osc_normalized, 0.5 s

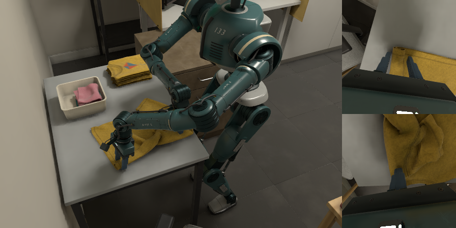R 304 126 31, -1 0 -100, 18 -98 0, 0. L 588 184 20, 17 3 -98, 21 -98 0, 45. Base. Camera 694 967 988, -28 -68 -68, -92 38 0

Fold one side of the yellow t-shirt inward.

[0.000, 0.000, 0.000, 0.000, 0.000, 0.000, 1.00, -0.001, -0.001, -0.002, 0.000, 0.000, 0.000, 0.53, 0.000, 0.000, 0.000]
